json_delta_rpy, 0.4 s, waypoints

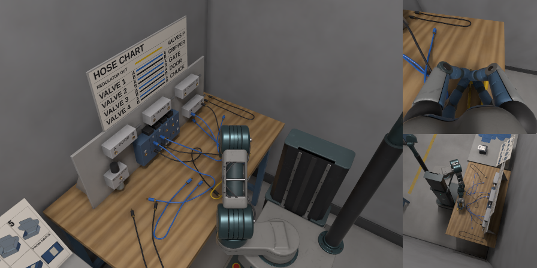R -363 -358 66, -79 -17 -59, 25 78 -57, 13, tips 0 -11 151, 5 0 149, 0 20 156, -13 0 153. Base. Camera 646 41 1146, -62 -39 -69, -54 84 1

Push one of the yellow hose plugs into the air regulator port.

{"arm": {"position": {"x": 7.1, "y": -4.1, "z": 15.8}, "rotation": {"roll": 0.0, "pitch": 0.0, "yaw": 2.0}, "grip": 0.00, "thumb": {"thumb_x": 0.0, "thumb_y": 11.3, "thumb_z": -6.8}, "index": {"index_x": -14.9, "index_y": 0.0, "index_z": -11.3}, "middle": {"middle_x": 0.0, "middle_y": -34.0, "middle_z": -23.0}, "ring": {"ring_x": 26.8, "ring_y": 0.0, "ring_z": -18.6}}}
